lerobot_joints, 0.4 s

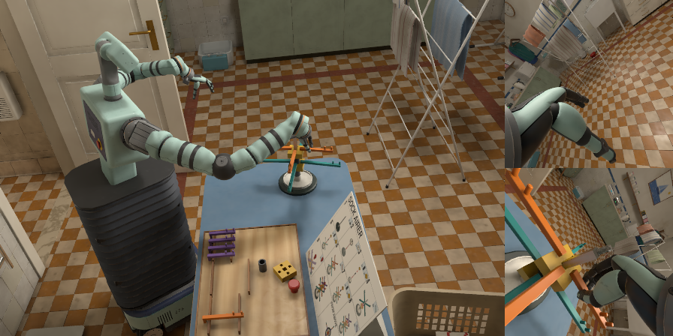R joints 51 68 -16 65 114 -87 -31, 601 -468 180, 19 -15 -97, 65 76 1, 7, tips 12 29 104, 20 50 105, 4 48 105. L joints 49 65 -33 122 80 -101 88, 505 241 150, 0 0 -100, -100 0 0, 81, tips 13 10 103, 18 -89 104, 3 -90 105. Torso joints 224. Base. Camera -262 -1674 1256, 36 70 -61, 85 -52 -10
{"right_j1.pos": 50.9, "right_j2.pos": 67.5, "right_j3.pos": -15.8, "right_j4.pos": 65.4, "right_j5.pos": 114.3, "right_j6.pos": -87.0, "right_j7.pos": -31.4, "right_grip.pos": 9, "right_thumb_x.pos": 12.3, "right_thumb_y.pos": 29.3, "right_thumb_z.pos": 104.0, "right_index_x.pos": 19.6, "right_index_y.pos": 49.8, "right_index_z.pos": 104.7, "right_middle_x.pos": 4.2, "right_middle_y.pos": 48.3, "right_middle_z.pos": 105.1, "left_j1.pos": 49.2, "left_j2.pos": 65.2, "left_j3.pos": -32.9, "left_j4.pos": 121.8, "left_j5.pos": 80.1, "left_j6.pos": -101.0, "left_j7.pos": 88.0, "left_grip.pos": 100, "left_thumb_x.pos": 12.7, "left_thumb_y.pos": 10.3, "left_thumb_z.pos": 103.3, "left_index_x.pos": 17.8, "left_index_y.pos": -89.0, "left_index_z.pos": 104.3, "left_middle_x.pos": 3.5, "left_middle_y.pos": -89.5, "left_middle_z.pos": 105.2, "t1.pos": 224.0, "forward.pos": 0.0, "left.pos": 0.0, "turn_left.pos": 0.0}

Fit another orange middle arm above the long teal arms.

{"right_j1.pos": 50.8, "right_j2.pos": 67.4, "right_j3.pos": -15.8, "right_j4.pos": 65.2, "right_j5.pos": 114.2, "right_j6.pos": -86.9, "right_j7.pos": -31.7, "right_grip.pos": 16, "right_thumb_x.pos": 12.3, "right_thumb_y.pos": 25.9, "right_thumb_z.pos": 104.4, "right_index_x.pos": 19.8, "right_index_y.pos": 53.1, "right_index_z.pos": 104.9, "right_middle_x.pos": 4.1, "right_middle_y.pos": 51.3, "right_middle_z.pos": 105.4, "left_j1.pos": 49.2, "left_j2.pos": 65.2, "left_j3.pos": -32.9, "left_j4.pos": 121.8, "left_j5.pos": 80.1, "left_j6.pos": -101.0, "left_j7.pos": 88.0, "left_grip.pos": 100, "left_thumb_x.pos": 12.7, "left_thumb_y.pos": 10.3, "left_thumb_z.pos": 103.3, "left_index_x.pos": 17.8, "left_index_y.pos": -89.0, "left_index_z.pos": 104.3, "left_middle_x.pos": 3.5, "left_middle_y.pos": -89.5, "left_middle_z.pos": 105.3, "t1.pos": 224.0, "forward.pos": 0.0, "left.pos": 0.1, "turn_left.pos": 0.0}
